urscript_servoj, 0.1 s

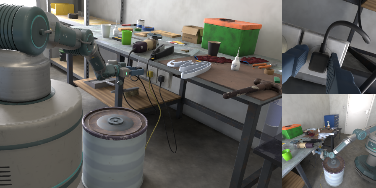R joints 5 98 32 56 -50 -40, 911 -242 612, 70 -71 -9, 71 70 0, 39. Torso joints 22. Camera -656 -370 1078, 93 6 -37, 9 -99 7
servoj([0.0940, 1.7179, 0.5534, 0.9836, -0.8768, -0.6947])
rq_move(145)
set_torso([0.022])

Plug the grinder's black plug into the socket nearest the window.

servoj([0.0936, 1.6195, 0.6956, 1.0353, -0.8243, -0.7009])
rq_move(255)
